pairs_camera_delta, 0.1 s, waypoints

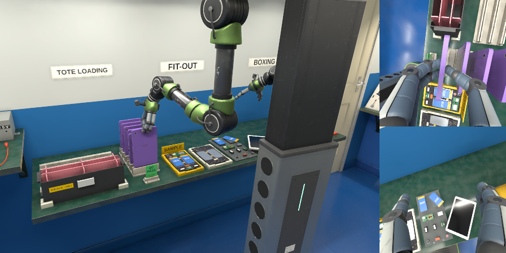R 350 -174 1611, -23 47 85, 96 -1 27, 126, tips 0 -75 146, 12 74 147, -12 74 147. L -212 14 1268, -26 96 7, -51 -20 84, 2, tips 0 11 144, 12 -9 146, -12 -9 146. Base. Camera 1542, 3 -93 -37

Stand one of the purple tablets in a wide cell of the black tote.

R: position x=+0 y=+0 z=+1 rotation rx=-0.2 ry=-0.4 rz=-0.3 | L: position x=-7 y=-68 z=-38 rotation rx=-0.7 ry=-0.1 rz=+0.0 grip=-2 thumb thumb_x=+0 thumb_y=-27 thumb_z=-16 index index_x=+0 index_y=+23 index_z=-12 middle middle_x=+0 middle_y=+22 middle_z=-12 | base forward=+0 left=+0 turn_left=+0.0
